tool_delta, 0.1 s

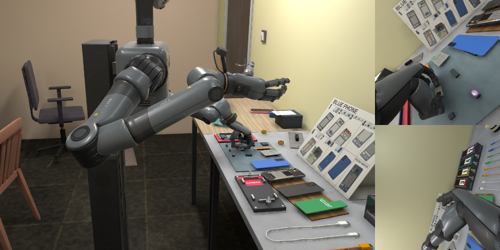R 240 178 1035, 59 -17 79, 77 42 -48, 96, tips 17 -13 122, 29 106 123, 6 107 125, -18 107 121. L 253 596 1482, 0 100 0, -100 0 -3, 9, tips 17 -28 107, 25 -62 109, 6 -44 70, -13 -40 61. Base. Camera 610, 0 31 95, 100 -1 0

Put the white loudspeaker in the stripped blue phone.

R500500500 L500500500500500500491t501497499i500502499m500500498r500500499 B500500500
